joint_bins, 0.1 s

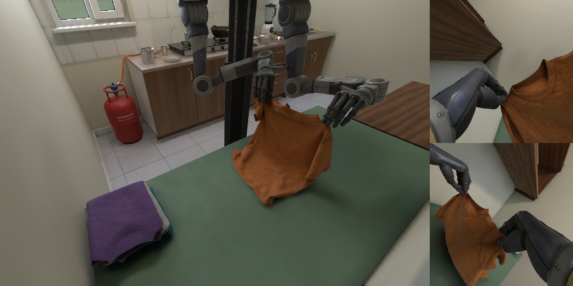R joints -32 23 -59 96 -60 -104 75, 368 106 1020, 64 -7 -77, 77 -7 64, 0, tips 15 40 124, 22 52 126, 3 50 125, -13 47 122, -28 49 109. L joints 32 26 7 76 84 -90 -78, 539 266 1035, 50 -59 -64, -41 49 -77, 0, tips 14 -39 125, 20 -50 126, 4 -50 125, -13 -47 122, -28 -49 109. Torso joints 659. Base. Camera 1085 -16 1354, -79 -9 -61, -10 99 -2

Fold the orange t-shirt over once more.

125 129 129 125 130 127 131 0 128 128 128 128 128 128 128 128 128 128 128 128 128 128 128 130 128 128 127 126 126 127 0 128 128 128 128 128 128 128 128 128 128 128 128 128 128 128 128 128 128 128
